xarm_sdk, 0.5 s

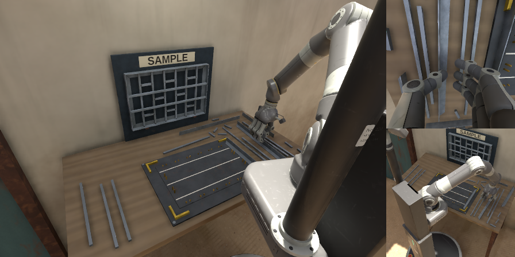R 581 -148 64, -3 8 -100, -27 96 9, 13, tips 0 -19 175, 30 18 178, 0 17 178, -30 18 178. Base. Camera -252 412 680, 83 -18 -53, -20 -98 3
arm.set_servo_cartesian([580.6, -148.4, 63.5, 175.1, -0.3, -164.4])
arm.set_gripper_position(73)
arm.move_thumb(0.0, -19.1, 175.4)
arm.move_index(30.3, 17.5, 178.0)
arm.move_middle(0.0, 17.2, 177.9)
arm.move_ring(-30.3, 17.5, 177.9)
base.move(0.0, 0.0, 0.0)

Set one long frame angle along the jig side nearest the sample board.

arm.set_servo_cartesian([599.4, -175.2, 61.8, 175.8, -0.1, -165.2])
arm.move_thumb(0.0, -19.2, 175.3)
arm.move_index(30.3, 17.2, 177.9)
arm.move_middle(0.0, 17.3, 177.8)
arm.move_ring(-30.3, 17.6, 177.8)
base.move(0.2, 0.0, 0.0)
